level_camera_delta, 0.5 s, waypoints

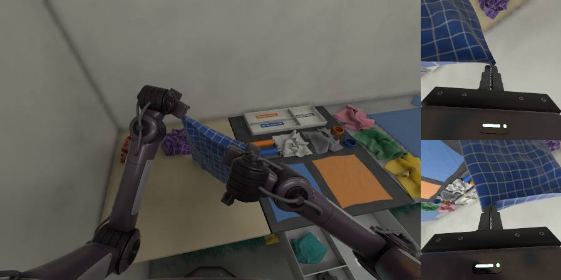R 108 419 315, 20 63 75, -91 -17 38, 2. L -117 402 519, 10 66 75, -86 -33 39, 2. Base. Head 0 49. Camera 1565, 0 75 66, 100 0 0

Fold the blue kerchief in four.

R498500501500500500501 L498500501501499500501 B500500500 E498500
